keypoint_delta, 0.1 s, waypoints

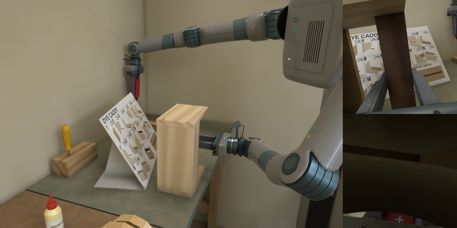R -215 337 1494, -5 100 2, 37 0 93, 42. L 62 403 958, -94 0 34, 34 0 94, 50. Base. Camera 538, 0 30 95, 100 0 0

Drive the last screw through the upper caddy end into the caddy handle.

R500510500504500510496500490 L499500499498500493504500512 B500500500
